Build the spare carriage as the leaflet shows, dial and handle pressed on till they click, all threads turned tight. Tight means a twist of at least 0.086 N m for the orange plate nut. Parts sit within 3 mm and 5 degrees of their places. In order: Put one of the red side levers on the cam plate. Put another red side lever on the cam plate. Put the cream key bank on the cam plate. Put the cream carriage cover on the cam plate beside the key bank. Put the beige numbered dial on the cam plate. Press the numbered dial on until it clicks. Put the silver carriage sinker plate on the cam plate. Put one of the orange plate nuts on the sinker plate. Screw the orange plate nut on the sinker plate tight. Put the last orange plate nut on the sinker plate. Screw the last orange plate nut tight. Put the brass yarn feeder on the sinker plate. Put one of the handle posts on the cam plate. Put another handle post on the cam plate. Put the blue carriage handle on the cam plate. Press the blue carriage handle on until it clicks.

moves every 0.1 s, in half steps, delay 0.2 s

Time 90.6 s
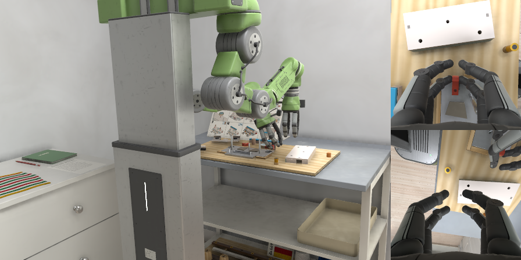C512 R594586621500600500535500594025t518480647i518520646m482520646r482480646e547547564 L584607656537590478444503417008t518512646i518487646m482487647r482513647e495551630

L497506499m500510496
L497506499
L497506499
hold
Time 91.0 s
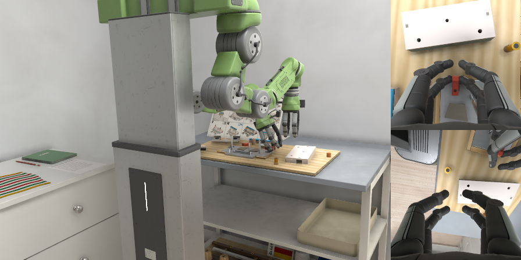C512 R594586621500600500535500594025t518480647i518520646m482520646r482480646e547547564 L585609655538590477443503418008t518512646i518487646m482487647r482512647e495551630

hold
Lm500511496
hold
L496496500
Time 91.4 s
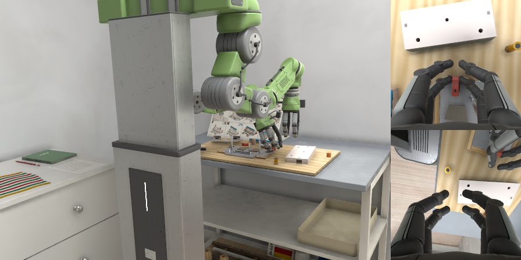C512 R594586621500600500535500594025t518480647i518520646m482520646r482480646e547547564 L585610655538590477443503418008t518512646i518487646m482487647r482512647e495551630

L496492500
L497490499
L497488499
L497488499
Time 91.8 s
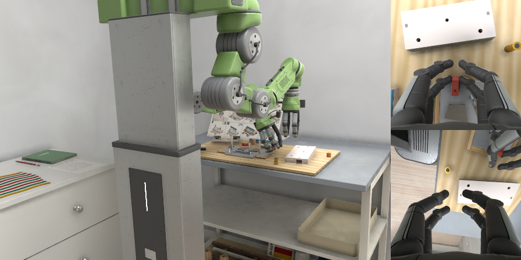C512 R594586621500600500535500594025t518480647i518520646m482520646r482480646e547547564 L584609656537590477443503418008t518512646i518487646m482487647r482512647e495551630

Lr500491495
hold
hold
Lm500511496
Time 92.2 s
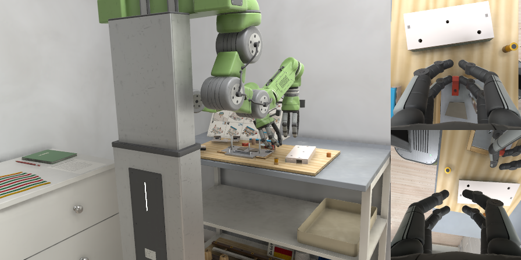C512 R594586621500600500535500594025t518480647i518520646m482520646r482480646e547547564 L584607656538590477444503418008t518512646i518487646m482487647r482513646e494551630

Lr500490497
L499500498m500511496
hold
L499498498
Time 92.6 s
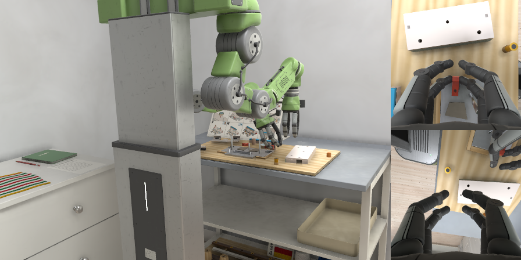C512 R594586621500600500535500594025t518480647i518520646m482520646r482480646e547547564 L584607656538590477443503418008t518512646i518487646m482488647r482513646e494551630

hold
hold
L498498501497500495500r500489496
L497498502495498491500
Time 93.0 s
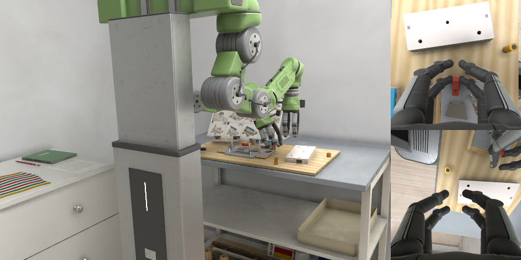C512 R594586621500600500535500594025t518480647i518520646m482520646r482480646e547547564 L585607655538590477443503418008t518512646i518487646m482488647r482513646e495551630

L496500500495498491500
L496502500495500491500
L497506499
L497508499
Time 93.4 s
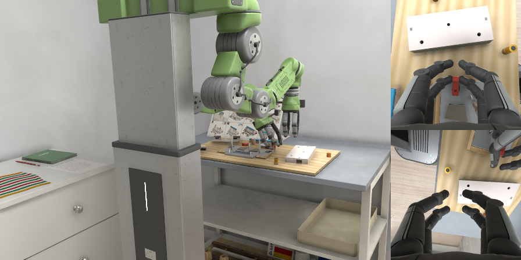C512 R594586621500600500535500594025t518480647i518520646m482520646r482480646e547547564 L584608656543586474444503417008t518512646i518487646m482488647r482513646e492552630

L500506500
L499506498r500488497
hold
L497500499
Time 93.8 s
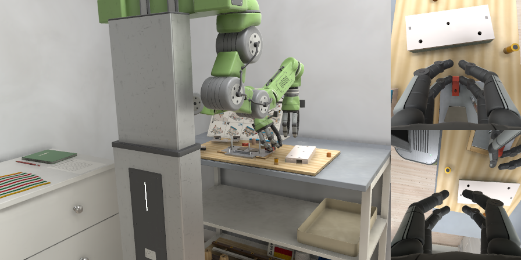C512 R594586621500600500535500594025t518480647i518520646m482520646r482480646e547547564 L585609656543586474444503417008t518512646i518487646m482488647r482513647e492553630

Lr500488496
hold
Lr500488495
hold
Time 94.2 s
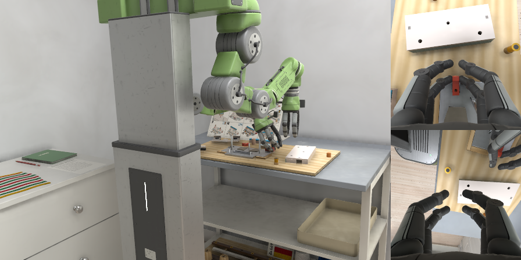C512 R594586621500600500535500594025t518480647i518520646m482520646r482480646e547547564 L585609656544586474444503417008t518512646i518487646m482487647r482513648e492553630

L498498501492500507500
L499500503483500511500r500488494
L501500502486500508500
Lm500511495
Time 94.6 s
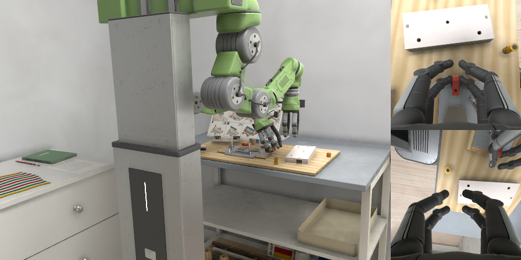C512 R594586621500600500535500594025t518480647i518520646m482520646r482480646e547547564 L585610656539586467444494417008t518512646i518487646m482487647r482512647e495551633

L497500499r500489495
L497500499
L497500499502500499500
L500498500503498498500
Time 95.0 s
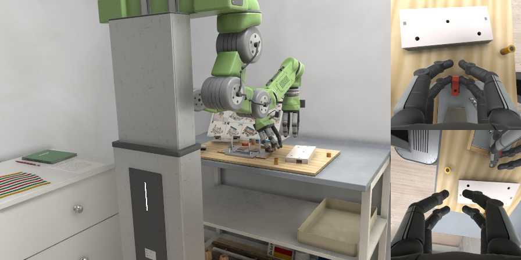C512 R594586621500600500535500594025t518480647i518520646m482520646r482480646e547547564 L585610656539586466444493417008t518512646i518487646m482487647r482512646e496550634

L499500498509498495500
L496500497510500492500
L496502497510502492500m500511496
L496502497509500495500
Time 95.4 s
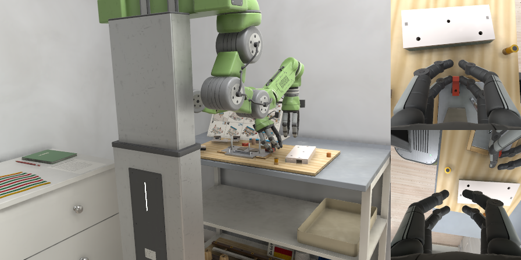C512 R594587621500600500535500594025t518480647i518520646m482520646r482480646e547547564 L585610656542586471445498417008t518512646i518487646m482488646r482513646e494552632

L496502497505500497500r500488495
L496504497t500503500i500497500m500508496r500491495
Lt500506500i500495500m500505497r500495496
Li500495500m500504497r500496496
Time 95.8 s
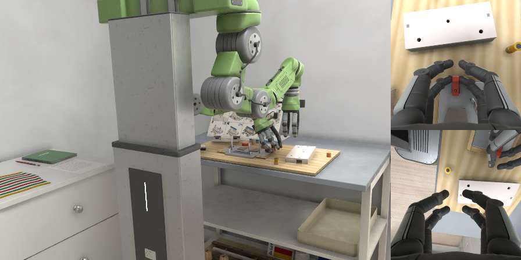C512 R594586621500600500535500594025t518480647i518520646m482520646r482480646e547547564 L584611656544586474444503417011t518513646i518486647m482487646r482513646e492553630

L497500499m500503497r500497497
Lm500502498r500497498
Lr500498499
Lm500501499r500499500
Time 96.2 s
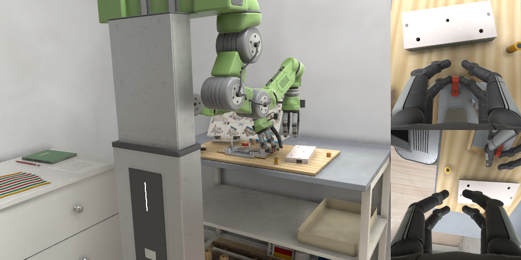C512 R594586621500600500535500594025t518480647i518520646m482520646r482480646e547547564 L585611656543586474444503417019t518518647i518482647m482486645r482513644e492553630

Lm500501500r500500501
Lm500500501r500501501
Lm500499501r500501501
hold
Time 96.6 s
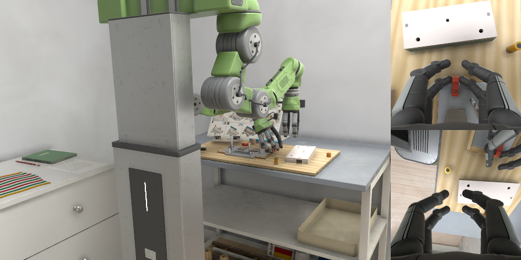C512 R594586621500600500535500594025t518480647i518520646m482520646r482480646e547547564 L584611656543586474444503417019t518518646i518482647m482485645r482514645e492553630

Lm500498501r500502501
Lm500497501
Lr500502501
Lr500502500
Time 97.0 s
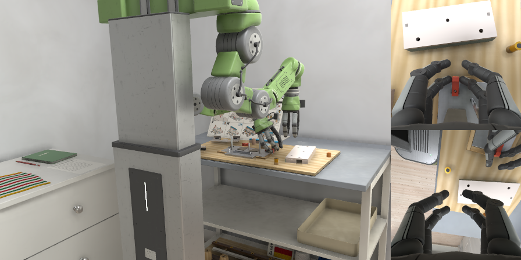C512 R594586621500600500535500594025t518480647i518520646m482520646r482480646e547547564 L584611656543586474444503417019t518518646i518482647m482483647r482517646e492553630

Lr500502500
Lr500502500
hold
Lr500502501
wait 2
L497490502499498498500
L497482506499496498500t500502500i500497500m500497500r500503500
L495470519500488500500
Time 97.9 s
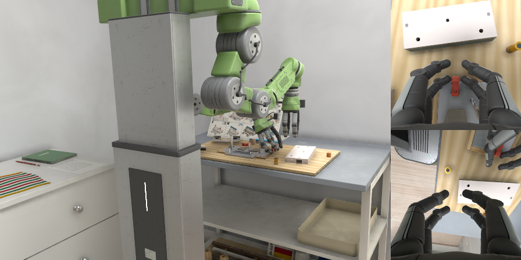C512 R594586621500600500535500594025t518480647i518520646m482520646r482480646e547547564 L584611656544586474445503417019t518518646i518482647m482482647r482519647e492553630

L493460533502478499500t500502500r500501500
L492456548502470499500i500499500
L489458554500466500500
L487462555499464498500
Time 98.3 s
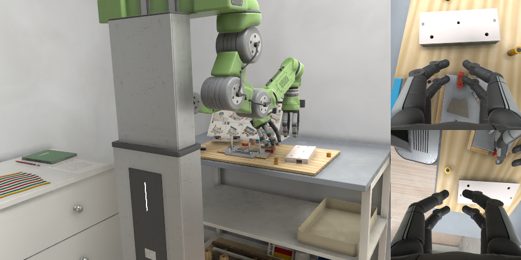C512 R594586621500600500535500594025t518480647i518520646m482520646r482480646e547547564 L583603663547586481458504409024t518520647i518480647m482480647r482521647e490552631

L484470554498464497500
L477482549498464497500
L471490546499464494500
L469496543500464491500
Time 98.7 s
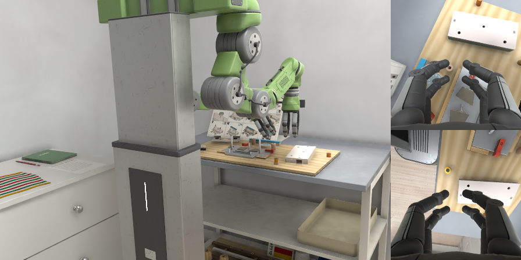C512 R594586621500600500535500594025t518480647i518520646m482520646r482480646e547547564 L580597676553585495487502401024t518520646i518480647m482480647r482521647e487550632

L467498544500464491500
L466500542501464493500
L465500540501464493500
L460504536500466491500
